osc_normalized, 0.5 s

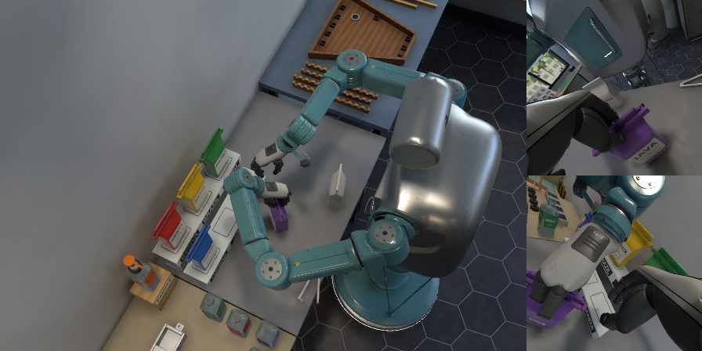R 486 99 203, -1 6 -100, 84 55 3, 28, tips 15 26 124, 21 69 126, 5 68 125. L 421 168 157, 0 0 -100, 72 69 0, 11, tips 15 -35 124, 22 -60 125, 4 -61 125. Base. Camera 87 726 1641, 25 -38 -89, -89 -45 -6

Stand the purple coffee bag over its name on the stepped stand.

[0.000, 0.000, 0.000, 0.000, 0.000, 0.000, 0.43, 0.000, 0.000, 0.000, 0.000, 0.000, 0.000, 0.000, 0.000, 0.000, 0.005, 0.004, 0.172, 0.001, 0.000, 0.029, 1.00, 0.000, 0.000, 0.000, 0.000, 0.000, 0.000, 0.000, 0.000, 0.000, 0.000, 0.000, 0.000]
